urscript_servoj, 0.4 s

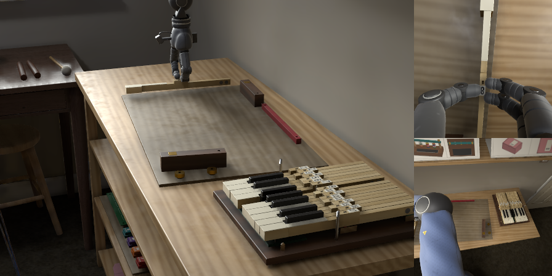R joints 98 -3 -111 74 -71 14 82, 811 200 51, 0 0 -100, 9 100 0, 5, tips 0 -15 159, 15 13 160, -15 13 160. Torso joints 679. Base. Camera 174 -1884 714, 30 88 -37, 94 -33 -1
servoj([1.7186, -0.0452, -1.9421, 1.2906, -1.2399, 0.2383, 1.4398])
rq_move(246)
set_thumb([0.000, -0.015, 0.159])
set_index([0.015, 0.013, 0.160])
set_middle([-0.015, 0.013, 0.160])
set_torso([0.679])
set_base([0.000, 0.000, 0.0000])

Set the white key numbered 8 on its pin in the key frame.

servoj([1.8131, 0.0652, -1.9735, 1.4455, -1.2102, 0.2809, 1.4750])
rq_move(255)
set_thumb([0.000, -0.008, 0.155])
set_index([0.015, 0.007, 0.157])
set_middle([-0.015, 0.006, 0.157])
set_base([0.000, 0.000, -0.0001])
